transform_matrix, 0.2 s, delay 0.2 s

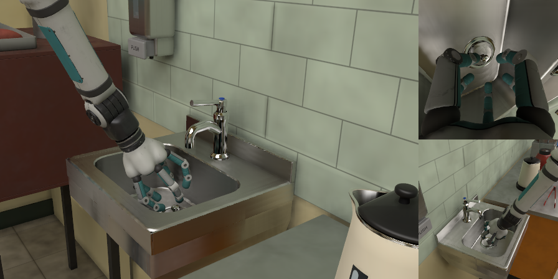R 564 -425 67, 22 -47 -86, -25 -88 42, 60, tips 0 -38 147, 35 -11 147, 23 32 146, -22 30 147, -37 -12 146. Camera -342 -631 548, 93 12 -35, 14 -99 2
matrix: 0.945 -0.245 0.217 0.564 -0.120 -0.876 -0.468 -0.425 0.305 0.416 -0.857 0.067; gripper: 0.060; thumb: 0.000 -0.038 0.147; index: 0.035 -0.011 0.147; middle: 0.023 0.032 0.146; ring: -0.022 0.030 0.147; little: -0.037 -0.012 0.146

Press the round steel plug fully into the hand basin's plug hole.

matrix: 0.945 -0.246 0.215 0.530 -0.121 -0.876 -0.467 -0.436 0.303 0.416 -0.857 0.141; gripper: 0.070; thumb: 0.000 -0.043 0.147; index: 0.041 -0.013 0.146; middle: 0.026 0.035 0.146; ring: -0.025 0.034 0.146; little: -0.042 -0.014 0.146
